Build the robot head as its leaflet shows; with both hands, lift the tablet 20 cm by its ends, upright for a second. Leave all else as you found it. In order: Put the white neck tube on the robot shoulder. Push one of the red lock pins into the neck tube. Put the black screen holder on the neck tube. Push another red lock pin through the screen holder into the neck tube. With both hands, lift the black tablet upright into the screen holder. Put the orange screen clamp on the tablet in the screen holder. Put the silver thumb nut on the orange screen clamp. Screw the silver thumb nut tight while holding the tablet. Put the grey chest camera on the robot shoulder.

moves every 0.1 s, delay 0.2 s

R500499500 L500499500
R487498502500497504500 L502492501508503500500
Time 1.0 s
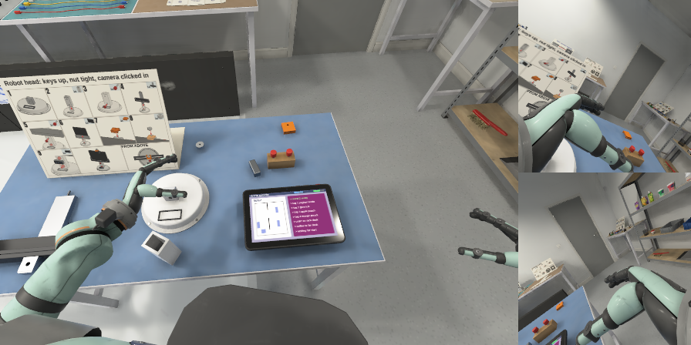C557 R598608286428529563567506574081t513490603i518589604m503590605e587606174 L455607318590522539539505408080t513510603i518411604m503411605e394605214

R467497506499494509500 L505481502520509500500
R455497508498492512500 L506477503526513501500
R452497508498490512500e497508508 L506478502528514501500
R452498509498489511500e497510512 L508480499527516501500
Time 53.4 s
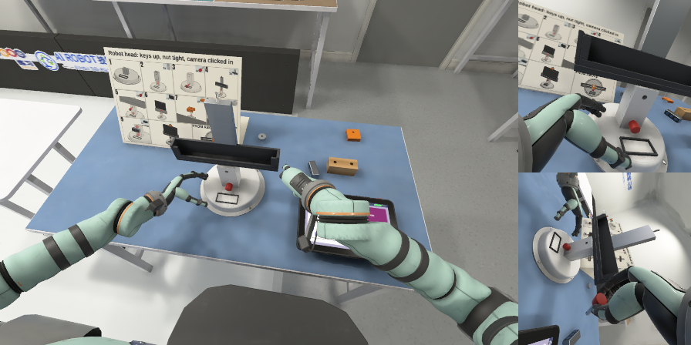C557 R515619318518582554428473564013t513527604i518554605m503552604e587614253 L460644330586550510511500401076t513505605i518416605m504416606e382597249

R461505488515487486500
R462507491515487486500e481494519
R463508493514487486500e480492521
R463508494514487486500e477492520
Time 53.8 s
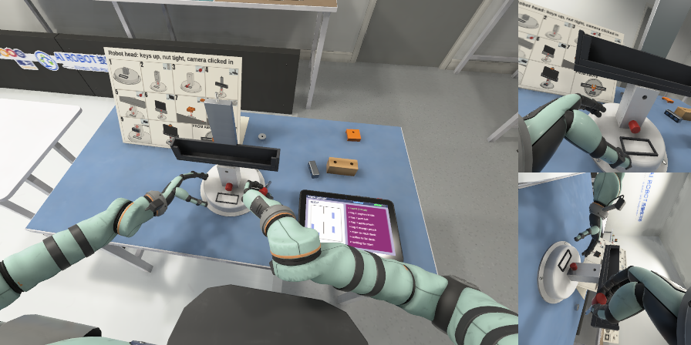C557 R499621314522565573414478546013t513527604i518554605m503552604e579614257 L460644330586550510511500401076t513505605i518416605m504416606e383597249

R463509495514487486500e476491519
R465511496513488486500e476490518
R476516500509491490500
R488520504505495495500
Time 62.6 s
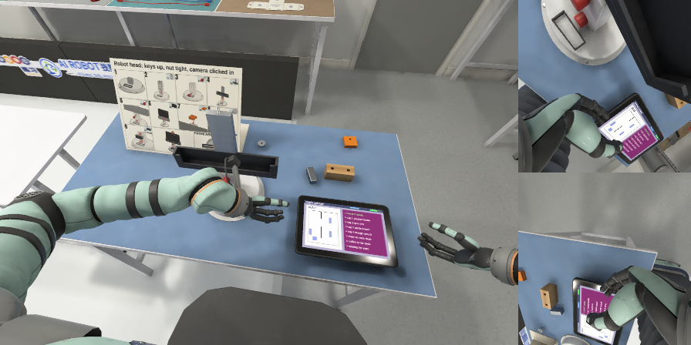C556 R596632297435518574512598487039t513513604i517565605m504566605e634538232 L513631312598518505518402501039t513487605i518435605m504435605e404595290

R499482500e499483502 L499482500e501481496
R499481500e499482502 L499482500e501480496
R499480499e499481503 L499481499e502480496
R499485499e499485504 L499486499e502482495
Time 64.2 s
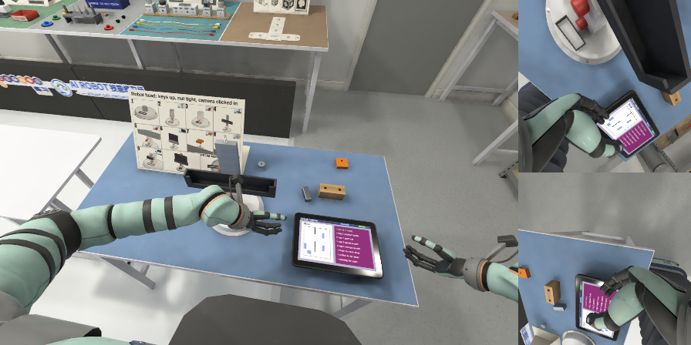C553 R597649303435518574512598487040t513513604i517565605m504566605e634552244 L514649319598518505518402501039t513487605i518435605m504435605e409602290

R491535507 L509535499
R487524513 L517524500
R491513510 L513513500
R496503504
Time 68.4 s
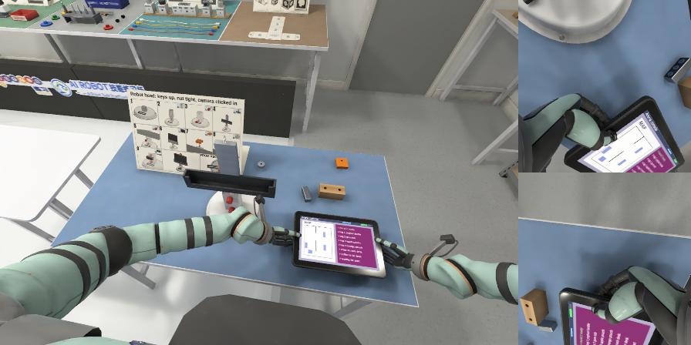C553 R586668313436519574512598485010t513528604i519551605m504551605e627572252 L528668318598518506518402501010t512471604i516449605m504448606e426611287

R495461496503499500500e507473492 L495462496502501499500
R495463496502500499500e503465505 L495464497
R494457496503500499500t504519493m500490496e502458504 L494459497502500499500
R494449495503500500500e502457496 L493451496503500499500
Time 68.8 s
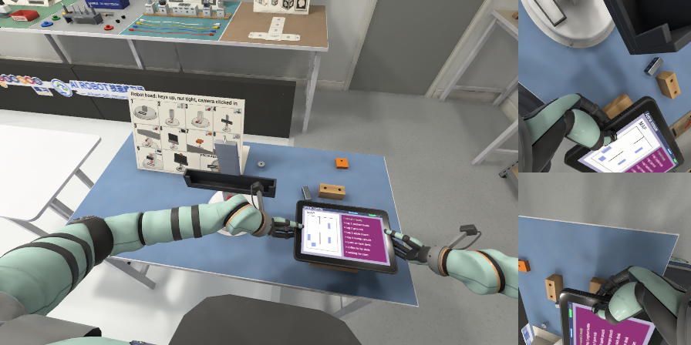C553 R585650312435517574512599489010t513528604i519551605m504551606e633561244 L526649317598517506518402498010t512471604i516449605m504448606e419606291

R492447495503500500500e500458490 L492448495503500499500e493490506
R489447496503500499500 L489449495503501499500e487480512
R482461498503499500500 L482463498502501499500
R475479503502499500500e495488512 L475480503
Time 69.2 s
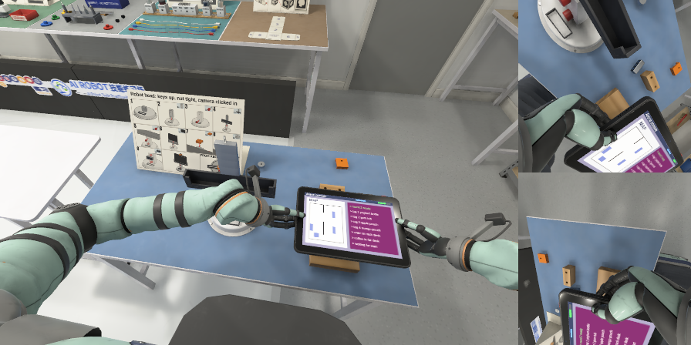C553 R583630310436514575513599492010t513528604i519551605m504551606e633542243 L524629315598517507517402494010t512471604i516449605m504448606e415601293

R471490505502500500500e494498521 L471491506501500500500
R470495505e494503523 L469496506
R470497504501500500500e493506524 L469498505501500499500
R470497504e491506526 L469498504502500499500
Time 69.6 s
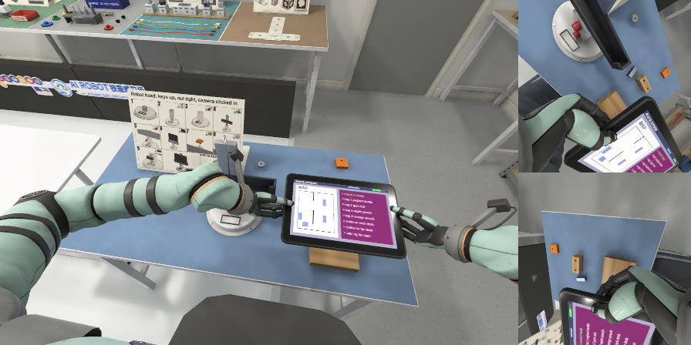C553 R572619312436512576513599496010t514528604i519551605m504551606e630535251 L513619317598516507517402492010t512471604i516449605m504448606e402592294

R471496504501500499500 L470498504
R471496504 L470498505
R470497505501500500500 L470498505501500500500
R470498505502500500500 L470498505
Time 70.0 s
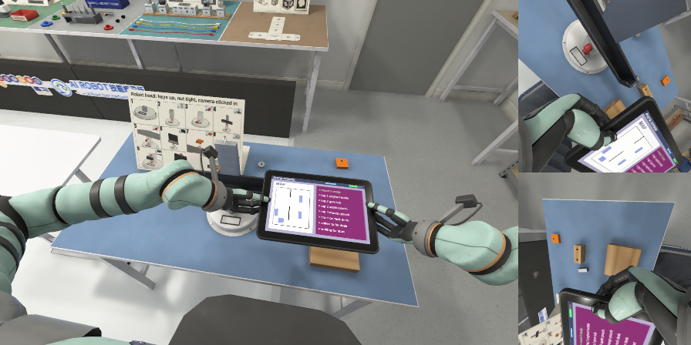C553 R559619314436511576514599497010t514528604i519551605m504551606e626537263 L500619320599515508516402490010t512471604i516449605m504448606e391586288

R471497504503500500500 L470497505502500499500
R471495504503500500500 L470496506504500499500
R472493506508500499500m500490495 L471494507509500499500
R473490507515500498500 L472491508514500498500
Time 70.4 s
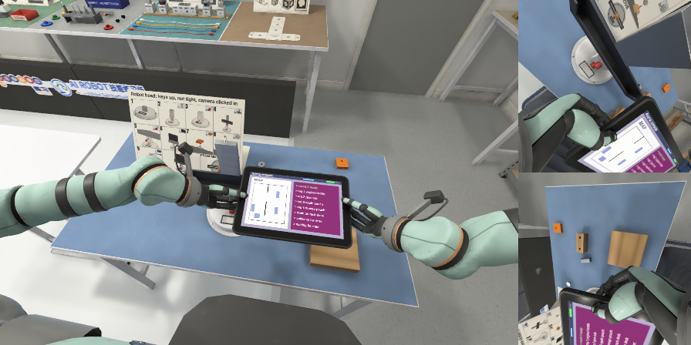C553 R548618317436509576514599500010t514528604i519551605m504551606e621540272 L489619322599515508515402488010t512471604i516449605m504448606e384580283

R477489507518500497500 L476490508517500497500
R480489507518500497500 L480491507518500497500t503480492m500512495
R482489507518500497500e485522513 L482491507518500498500
R483489506519500498500e485523511 L482490507518500497500
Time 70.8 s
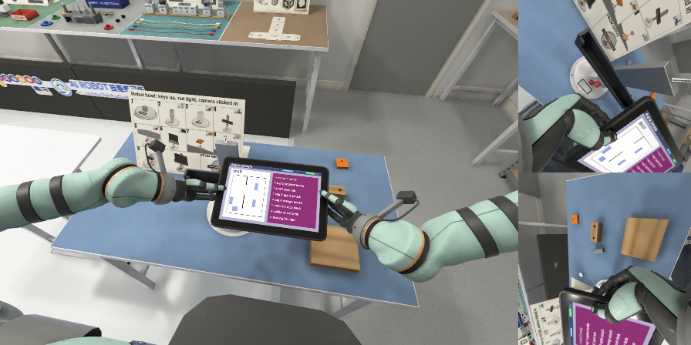C553 R536615320436497577517597518010t514528604i519551605m504551606e614548281 L477616326599510510513406470010t512471604i516449605m504448606e377573274

R483489506519500498500 L482490508518500497500
R483489507519500497500 L482491508519500497500
R482490507519500497500 L482492507518500497500
R483490506518500498500 L482491507518500497500
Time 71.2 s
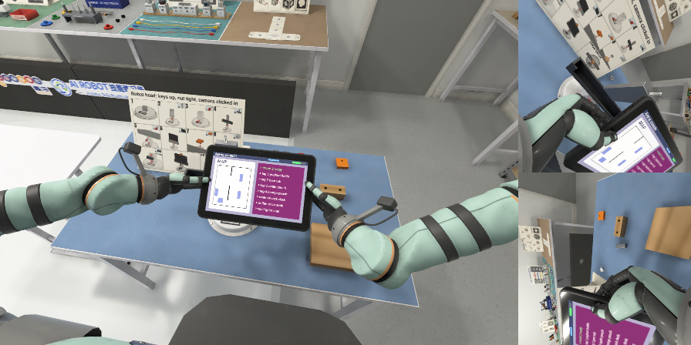C553 R526610324435477572522586547010t514528604i519551605m504551605e605561287 L468612331599502512508419442010t512472604i516449605m503449606e373568267

R484490507518500498500 L483491509518499497500
R484490508519500497500 L484491509518499497500
R485490509519500497500 L485492510518500497500
R487491510518500498500e481510507 L486492511518500497500
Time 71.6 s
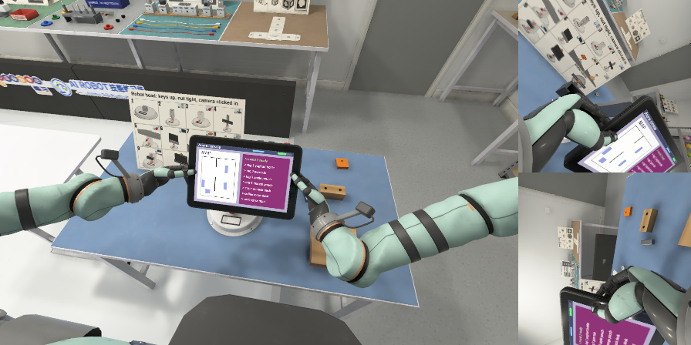C553 R519606328434463565525571566010t514528604i519551605m504551605e600567289 L461609334599495512506436423010t512472604i516449605m503449606e372565265

R489492511518500498500e482509506 L488492513518500497500
R490492513519500497500e482509505 L490493514518500497500
R492493515519500497500e482507505 L492494516518500497500
R493494516518500497500e482506505 L493494518518499497500
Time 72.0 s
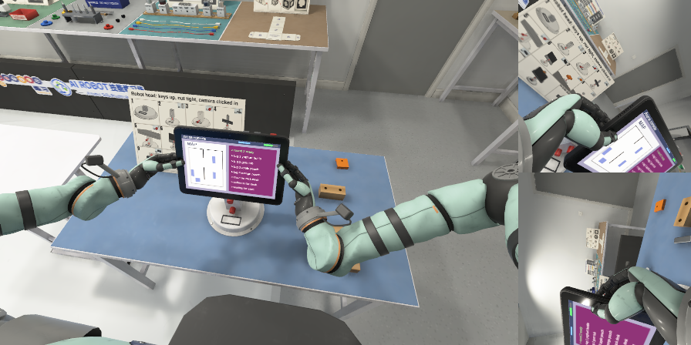C553 R513602332432449552527549583010t514528604i519551605m504551605e592573292 L454606340599488509503460409010t512472604i516449605m503449606e372566266

R494494517518500497500e482506504 L494494519518499497500
R495494517518500497500e482507504 L495495518517500497500
R498496511512500498500e487505502 L497496511511500498500
R500497503e495502501 L500497503t501479491i501514494m501510495
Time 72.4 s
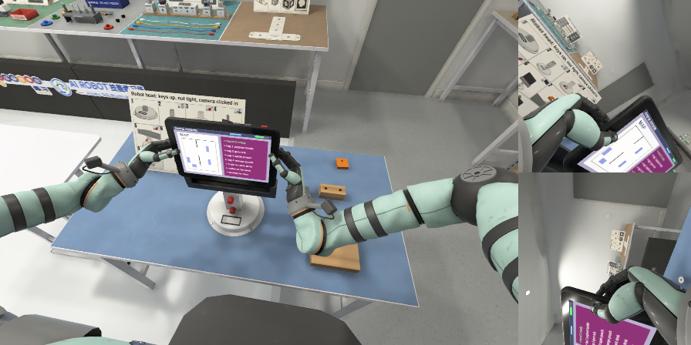C553 R508600340429438534529519594010t514528604i519550605m504550605e582577294 L450604349598481503501490401010t512472604i516449605m503450605e377576271

Re498500501 L501496499501499500500
L501497497
Li499512495
hold
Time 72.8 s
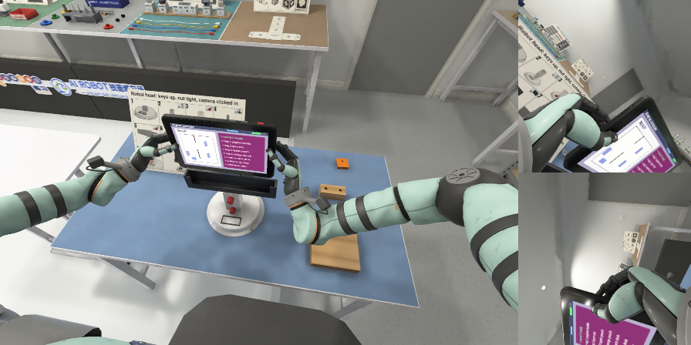C553 R508600342428437530529512595010t514527604i519550605m504550605e581577294 L450603351598479502502496400010t512473604i518450605m504450605e378577271

hold
R503510505501500501500 L502509504501499500500
R505522510502500501500 L504520508502499500500
R504522507 L503521507
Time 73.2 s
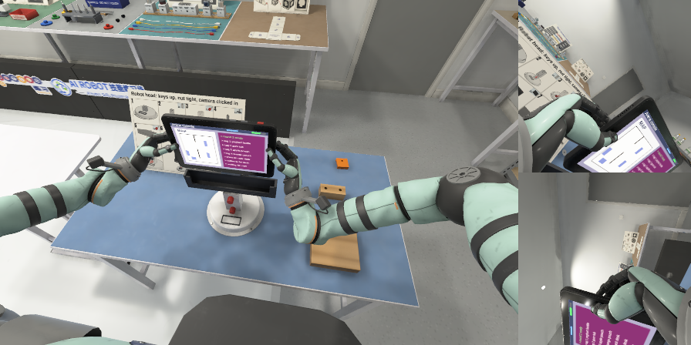C553 R508600342428437530529512595010t514528604i519550605m504550605e581577294 L450603351598479502502496400010t512473604i517450605m504450605e378577271

R503516503501500500500 L502516503
R502508500 L501507499
R501501498
L501498498
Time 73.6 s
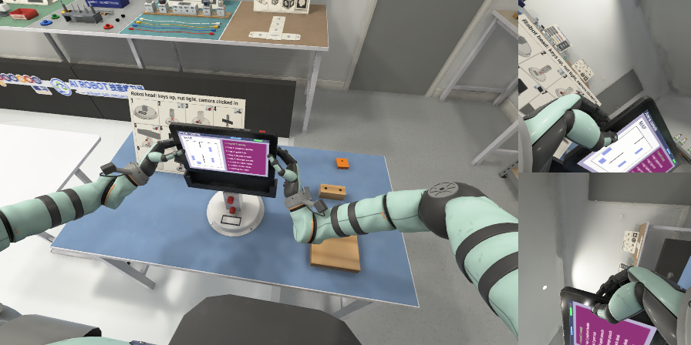C553 R509609346429436528528509595010t514527604i519550605m504550605e577584292 L451612354598479503502498400010t512473604i517450605m504450605e382584274

hold
L501498499501500500500
hold
R502498498
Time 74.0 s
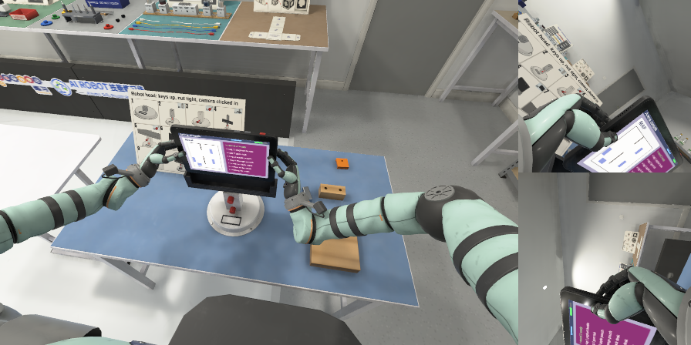C553 R509610346429436528528509595010t514527604i519550605m504550605e577585292 L451613355598479503502498400010t512473604i517450605m504450605e383585275

R503498498
hold
hold
R501498498502501499500 L499499499502500500500
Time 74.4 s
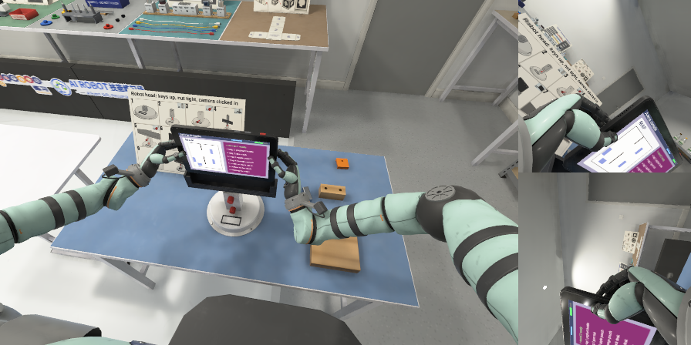C553 R509610346429436528528510595010t514527604i519550605m504550605e577585292 L451613354598479502502499400010t512473604i517450605m504450605e383585274

R501499497503501499500 L499500500503501499500
R501503497502501499500 L499504499503501499500
R501508498 L499509499
R502510498 L500510499
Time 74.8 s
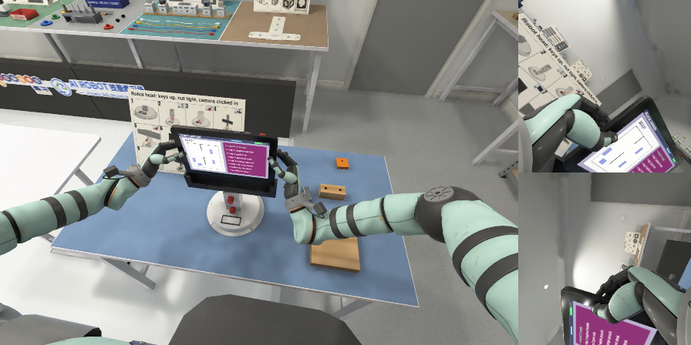C553 R509610345428436527529507595010t514527604i519550605m504550605e576585291 L451613355598478501501501400010t512473604i517450605m504450605e384586275

R502510499 L500509499500499500500
R502505499 L500505499
L500501499
hold
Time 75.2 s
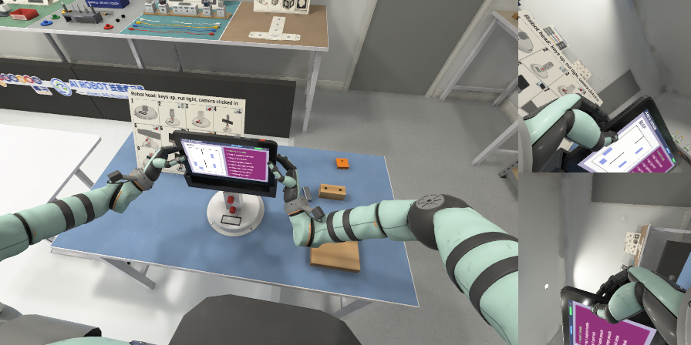C553 R509615345428436527530506595010t514527604i519550605m504550605e574590290 L451619355598478501502502400010t513473604i517450605m504450605e386590276

hold
R501505498 L499504498
R501512497499500501500 L499511498499500500500
R502513497 L500513498
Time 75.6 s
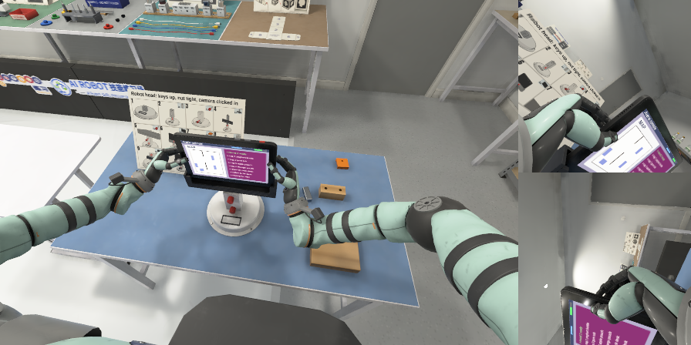C553 R509616345428436527530506595010t514527604i519550605m504550605e574590289 L451619355598478501502502400010t513473604i517450605m504450605e386590276

R502512498 L500511498499500501500
R502509498 L499509498
R502507498t503516495i498491497m500493497 L499507498t501483495i500510497m500508497
R502504498t501505499i499497499m500497499 Lt500494499i500503499m500503499
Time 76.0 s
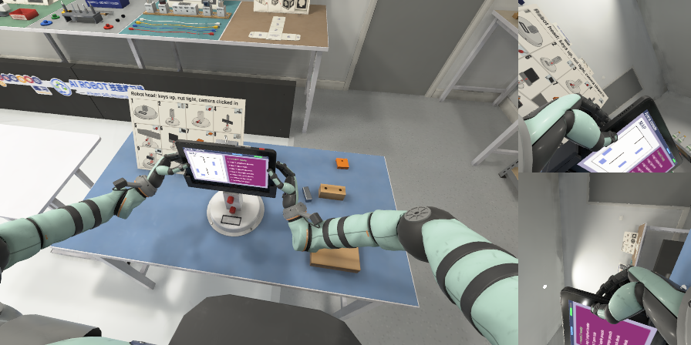C553 R509622345428436527529507595010t514527604i519550605m504550605e571594287 L451625354598478501501500400010t512473604i517450605m504450605e389593276

Rt500499500i500501500m500501500 Lt500501500i500499500m500499500
Ri501501500m500501500 L500500499i500499500
Rt500499500i501502500m500502500 Lt500502499i500498499m500498499
Rt500498500i501502500m500502500 Lt499502499i500498499m500498499
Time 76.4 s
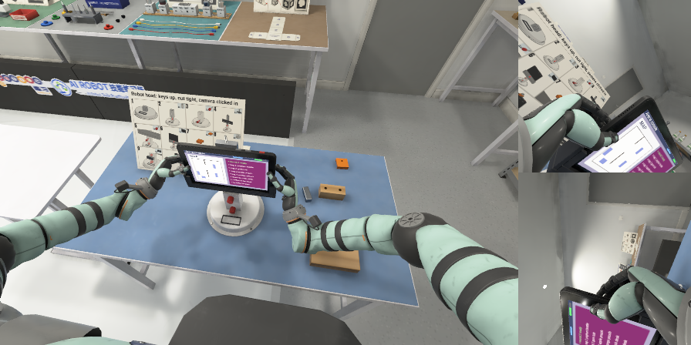C553 R509624345428436527530507595014t514525604i518552605m504551606e569596286 L450627355598478501501500400013t513475605i517448605m504449606e390594277

Rt500494500i500506500m500507500 Lt499505500i500494500m500493500
Rt499492500i499508500m500509500 Lt500508500i500491500m500491500
hold
Ri499504500m499504500 Lt500504500i500496500
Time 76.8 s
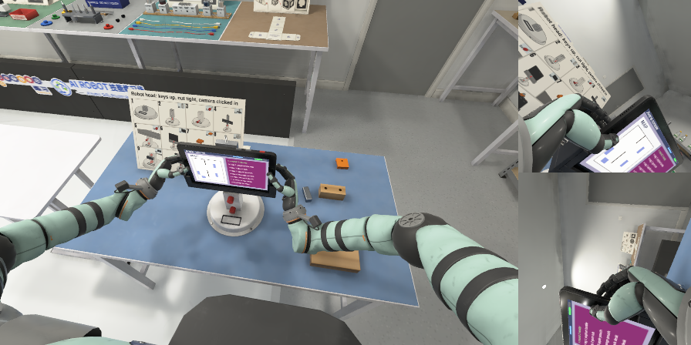C553 R509624345428436528530508595018t514523604i519554605m504554606e570596286 L450628354598479501501500400018t512477604i517446604m504446605e390594277

Lt500501500
hold
hold
hold
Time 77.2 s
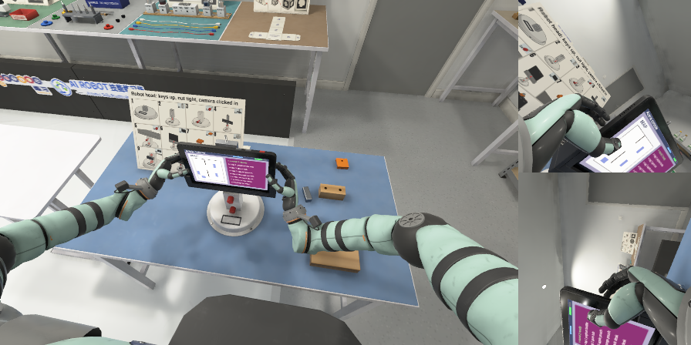C553 R509624345428436528530508595032t513517604i518561605m504561606e570596286 L450628354598479501501500400032t512483604i517439605m504439605e390594277

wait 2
L502498499
hold
L502498498
hold
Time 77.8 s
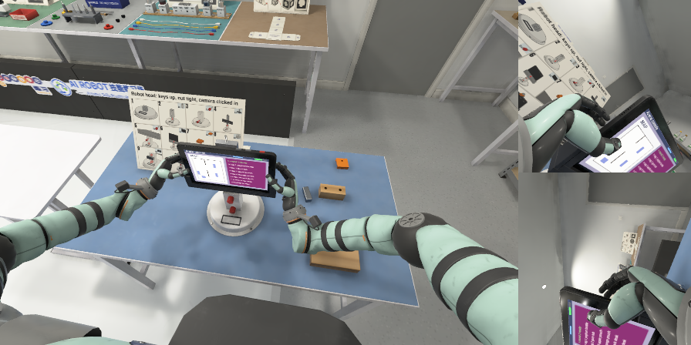C553 R509624345428436528530508595032t513517604i518561605m503562606e570596286 L451628354598479501501500400032t512483604i517439605m504439605e390594277

hold
R518511494500501502500e504506494 L480501496
R536520491499502505500e510514487 L462502491501500502500
R541506497499506514500e512514485 L469493477502499505500
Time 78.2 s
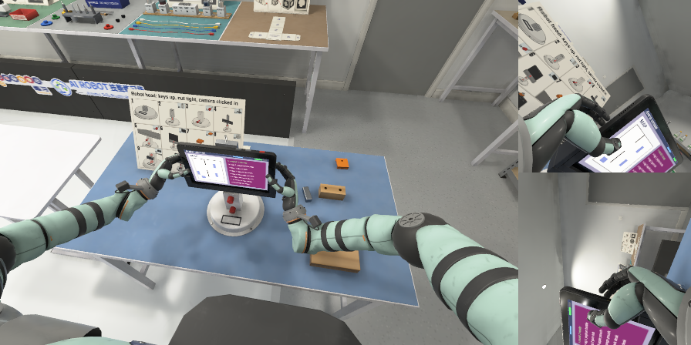C553 R510625345429436528530508595032t513517604i518561605m503562606e570596286 L450628354598478501501500400032t512483604i517439605m504439605e390594277

R539488505499510523500 L484482463503499508500
R537480508498512528500 L492473459505499511500
R536478510498513530500 L497467462506499513500
R535478511498513530500 L503459477507499518500
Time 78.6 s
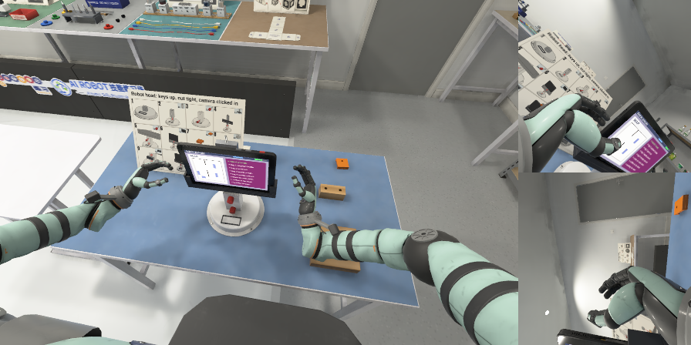C553 R528626345450421536537518591032t513517604i518561605m503562606e575602280 L438624343599488503503503400032t512483604i517439605m504439605e380586268

R533480511499512529500 L508455494509498524500
R533483510499511530500 L512458513510498526500
R532485509500510530500 L514464529510499525500
R531487507500510530500e502501498 L513471538510498523500
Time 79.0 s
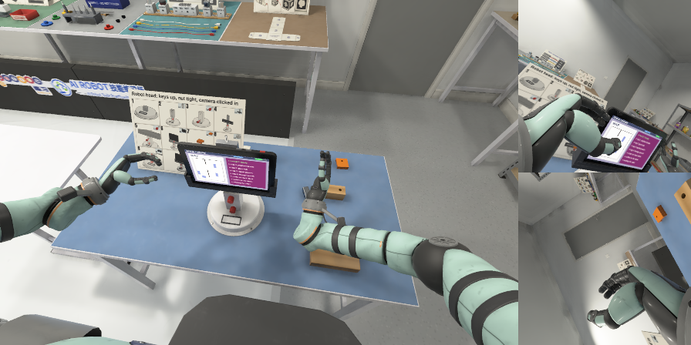C553 R545616351497410543540538583032t513517604i518561605m503562606e579603278 L439608337598520507504516401032t512483604i517439605m504439605e370564260

R529489506501510530500e502501499 L513477542509497522500
R527491506502509530500e500503498 L513482543509497521500
R526492506502509530500e499503497 L513484544509497520500
R525493505502509530500e498502498 L514486546508497520500
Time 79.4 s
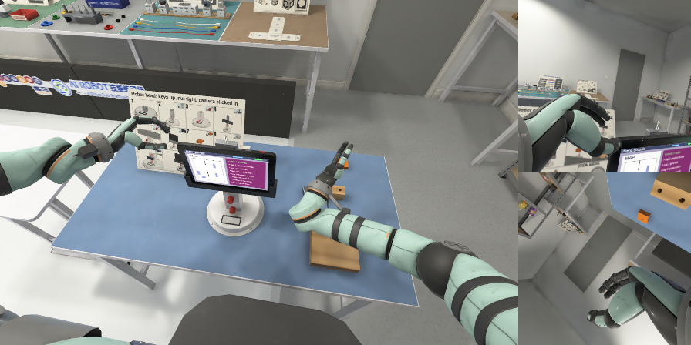C553 R560612354544419539531555578032t513517604i518561605m503562606e580604276 L444598354585551514498530405032t512483604i517439605m504439605e371555267

R523495504503509530500e497502499 L514488543507496519500
R521496504503508530500e496502500 L509492525505497512500
R519497504504508530500e496501500 L503495507
R517497503504509530500
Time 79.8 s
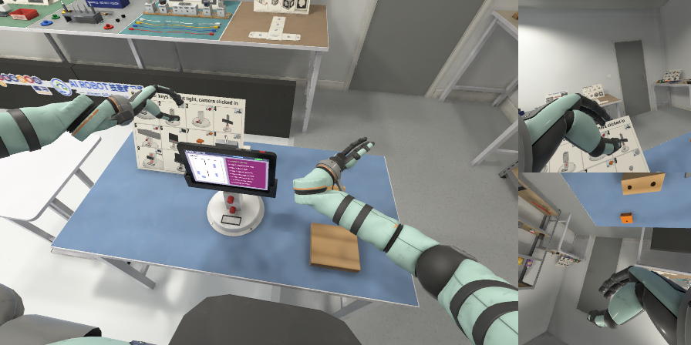C553 R572611357581448528513562577032t513517604i518561605m503562606e580605275 L449594373567570525492540409032t512483604i517439605m504439605e378552282

R515498504504509529500
R513499505505508529500 L501499499
R512499506505508530500
R511500506505509530500
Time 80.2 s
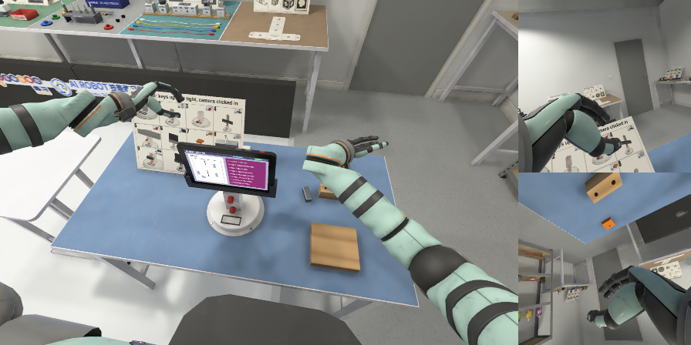C553 R580612359598489514496559580032t513517604i518561605m503562606e578606275 L449593374566571526492540409032t512483604i517439605m504439605e379552284

R509499506505509529500
R507499506505509529500e499492509
R506498506505509529500e506488510
R505497507506510529500e509487510
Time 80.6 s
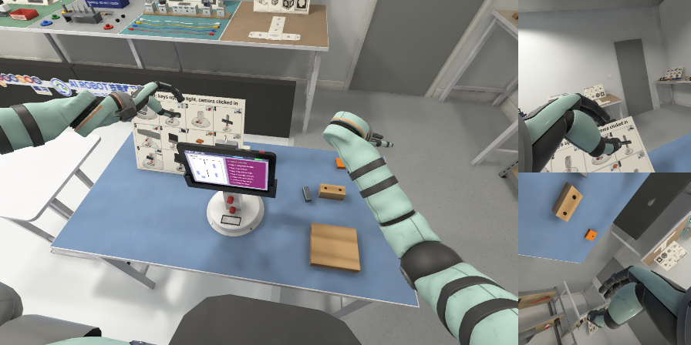C553 R583614361594534501482547586032t513517604i518561605m503562606e574605277 L449593374566571525492540409032t512483604i517439605m504439605e379552284

R504496507506510529500t499499500i500502500m500502500e506488509
R503495508505510529500
R502495509505510529500t500498500i500503500m500502500e501491508
R501494509506511529500t500496500i500503500m500503500e503491507
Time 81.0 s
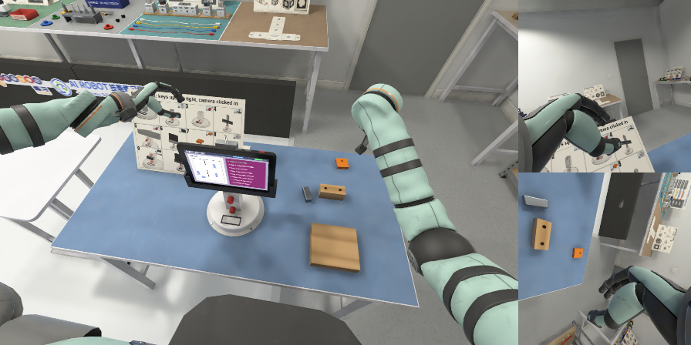C553 R584614365570571493478531593033t513516604i518562605m503562606e577600281 L449594374566571526492540409032t512483604i517439605m504439605e379552284

R501492510506511528500t500497500m500502500e502491507
R501491510505511528500t500495500i500504500m500505500
R502491510505511529500t500498500i500502500m500502500
R502488511506511529500t500493500i500507500m500507499
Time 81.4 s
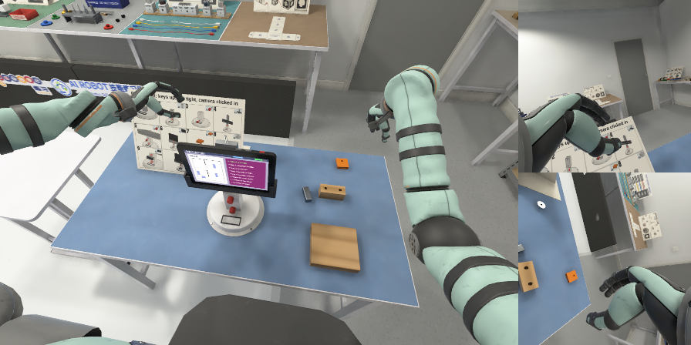C553 R583613370530595491485514598039t513513604i518565605m503565606e577596284 L449593374566571526492540409032t512483604i517439605m504439605e379552284

R501487512505511528500t500498500i500502500m500502500
R500488511505512528500t500493500i500506500m500506500
R500489510505511526500t500492500i500508500m500507500
R501493506503507516500m500507500
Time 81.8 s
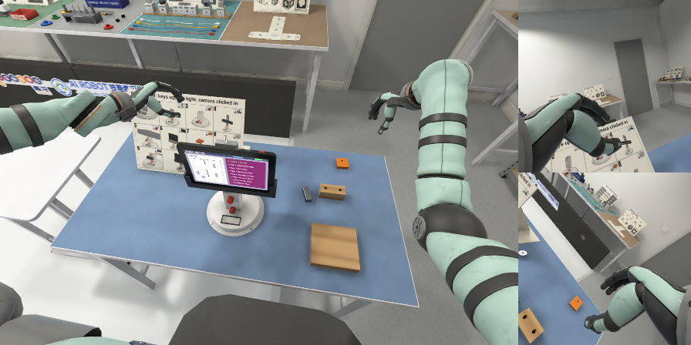C553 R582608376485599497498503600049t512509605i518570605m503570605e577592287 L449593374566571526492540409032t512483604i517439605m504439605e379552284

hold
hold
hold
hold
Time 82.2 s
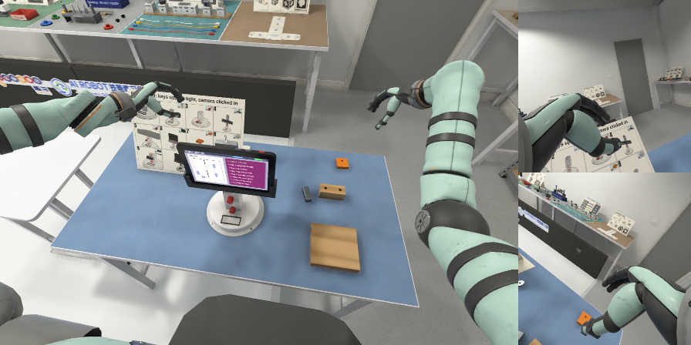C553 R581606378466594502507500600064t512501605i518578605m503578605e578590288 L449593374566571525492540409032t512483604i517439605m504439605e378552283

hold
hold
R500499497
hold
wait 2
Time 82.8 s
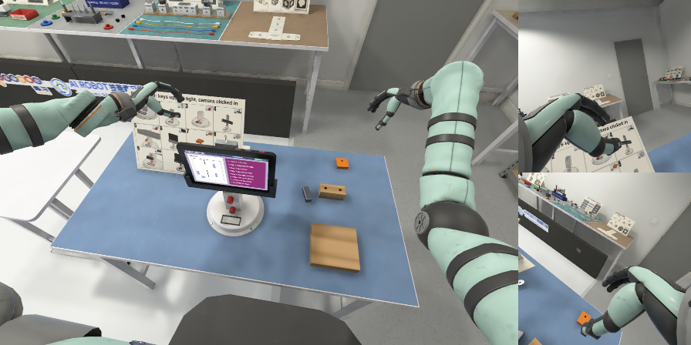C553 R581606378466594502507500600065t512501605i518578605m503578605e578591288 L449593374566571525492540409032t512483604i517439605m504439605e379552283

R501500499 L501500498
R501504499e502504501 L501505498e501506502
R501510499e504512501 L501510499e501512502
R501516499e504519502 L501515499e500518502
R501520499e503523502 L501519499e500522502
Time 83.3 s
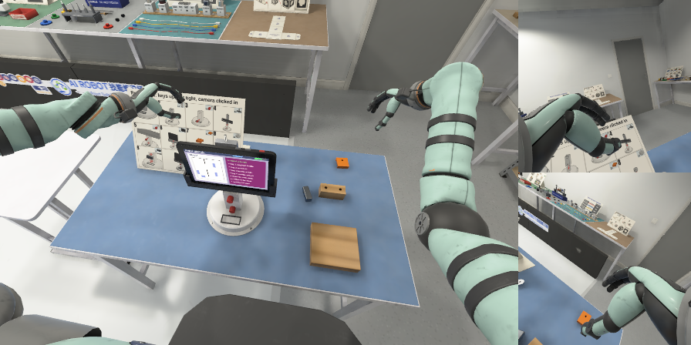C553 R581607378466594502507500600065t512501605i518578605m503578605e578590287 L449594374566571525492540409032t512483604i517439605m504439605e378551283

R500523499e503525501 L501523499499500500500e500526502
R500522499e503524502 L501522499e500526502
R501519499e503523503 L501519499e499523502
R501518498e503523503 L501518498e499521502
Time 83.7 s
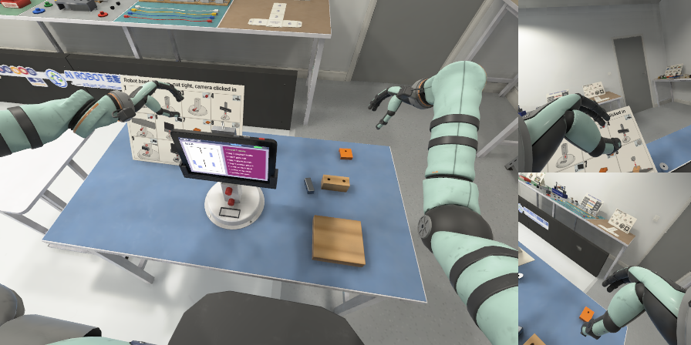C554 R580608375466594502507500600065t512501605i518578605m503578605e579592284 L449595371566571525492539408032t512483604i517439605m504439605e378552281

R501518498e503523503 L501518498e499522502
R501517499500500501500e503522504 L501516499e499521502
R501518499e503523504 L501518499e499522502
R500518499e503524504 L501518499e499521502
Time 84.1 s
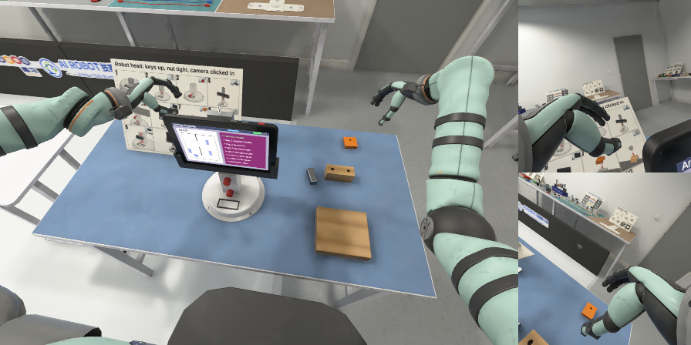C556 R580608371466594502507500600065t512501605i518578605m503578605e579593281 L448595367566571525492539408032t512483604i517439605m504439605e376553277

R500519499e503525503 L501518498e499522502
R501519498500500500500e503525503 L501519498e499523502
R501517498e504524504 L501518498e499522502
R500517499e504524504 L501516499e499521502
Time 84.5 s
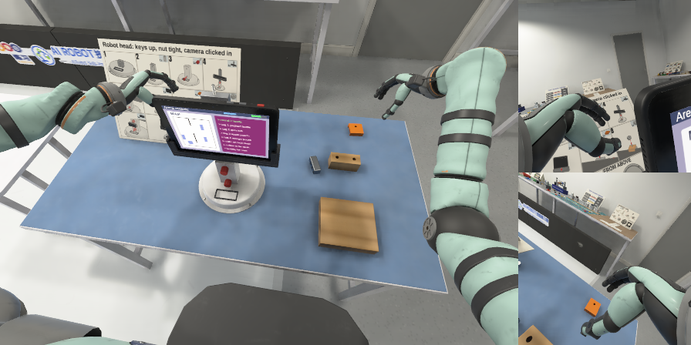C558 R579607367466594502507500600065t512501605i518578605m503578605e580594277 L447594362566571525492539408032t512483604i517439605m504439605e375552273

R501518499e504524504 L500517499e499522502
R501517498e505524504 L501517498e499521502
R500516498e506524504 L501517498e499521502
R500517499e507524504 L501517498e499523502
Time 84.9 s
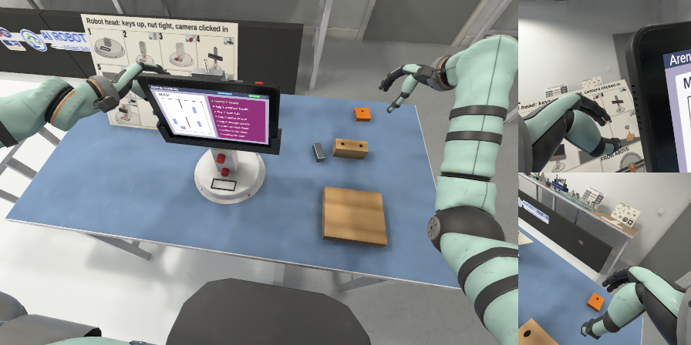C561 R578605361466594502507501600065t512501605i518578605m503578605e581595273 L446592357566571525492539408032t512483604i517439605m504439605e373551268

R501516499e507524504 L501516498e499522502
R501515498e509524504 L501515498e499520502
R500511498e511523505 L501511498e499518502
R501506499e512517505 L500506498501500500500e499513501
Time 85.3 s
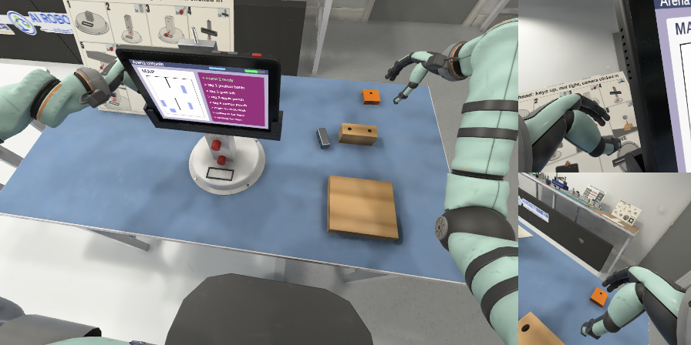C563 R577602356466594502507500600065t512501605i518578605m503578605e582596268 L445589351566571525492539408032t512483604i517439605m504439605e371550262

R501500499e511506502 Le499507501
R500497498501499500500e507499500 L501498497
hold
L500500497
